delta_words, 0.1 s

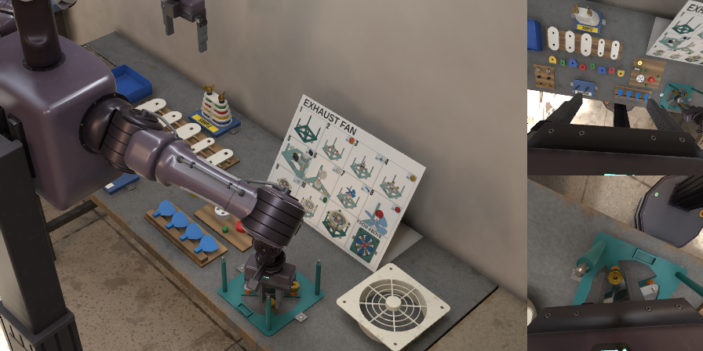R 3 1412 1188, 0 100 0, -94 0 34, 31. L -202 985 1672, 0 100 0, 73 0 -68, 110. Base. Camera 1452, -1 65 76, 100 1 0

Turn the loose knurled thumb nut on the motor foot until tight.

R left 1 ccw 27 L right 0 tipaway 0 B500500500
